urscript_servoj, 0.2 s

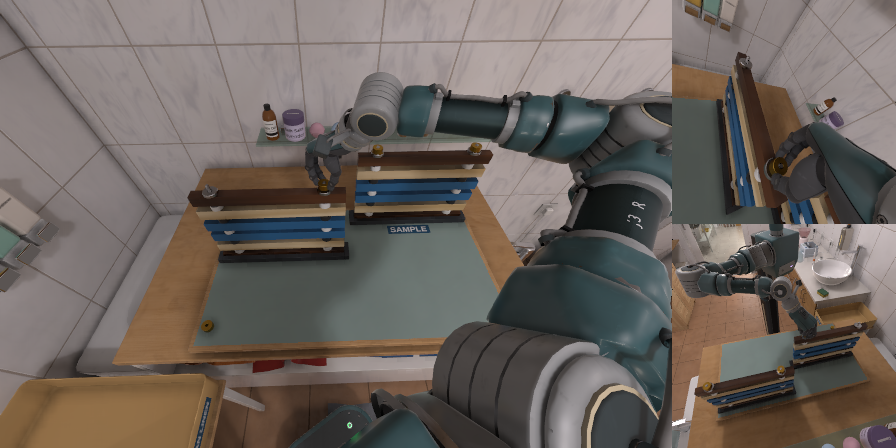R joints 122 76 -119 119 79 -56 31, 504 -258 1148, 0 -1 -100, 96 28 0, 18, tips 15 30 124, 23 65 125, 6 61 125, -10 42 56, -22 42 51. Torso joints 803. Base. Head -32 50. Camera 118 -47 1521, 55 -34 -76, -53 -85 0
servoj([2.1289, 1.3216, -2.0685, 2.0745, 1.3842, -0.9754, 0.5368])
rq_move(208)
set_thumb([0.015, 0.030, 0.124])
set_index([0.023, 0.065, 0.125])
set_middle([0.006, 0.061, 0.125])
set_ring([-0.010, 0.042, 0.056])
set_little([-0.022, 0.042, 0.051])
set_torso([0.803])
set_base([0.000, 0.000, 0.0000])
set_head([-0.5587, 0.8654])

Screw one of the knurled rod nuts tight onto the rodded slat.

servoj([2.0511, 1.2471, -1.9792, 2.1489, 1.1417, -1.2166, 1.1208])
rq_move(249)
set_thumb([0.018, 0.044, 0.120])
set_index([0.022, 0.057, 0.123])
set_middle([0.006, 0.056, 0.123])
set_ring([-0.011, 0.042, 0.056])
set_base([0.000, 0.000, 0.0002])
